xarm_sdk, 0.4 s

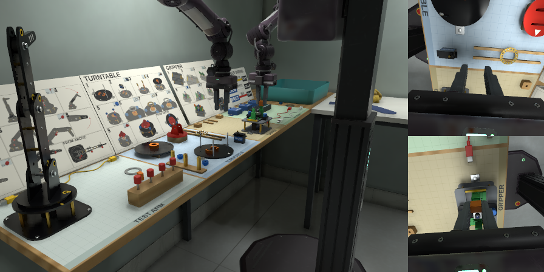R 281 -156 118, 1 0 -100, -100 0 -1, 19. L 344 78 130, 0 0 -100, 100 0 0, 29. Base. Camera -246 1094 387, 53 -79 -30, -84 -55 -1
right.set_servo_cartesian([280.6, -155.5, 118.4, -179.4, 0.1, -90.2])
right.set_gripper_position(144)
left.set_servo_cartesian([344.3, 78.2, 130.5, 179.9, 0.0, 89.8])
left.set_gripper_position(224)
base.move(0.0, 0.0, 0.0)

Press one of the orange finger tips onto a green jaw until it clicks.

right.set_servo_cartesian([281.1, -155.1, 115.5, -179.3, 0.1, -90.2])
right.set_gripper_position(0)
left.set_servo_cartesian([344.3, 78.4, 130.4, 179.9, 0.1, 89.8])
base.move(-0.1, -0.1, 0.0)
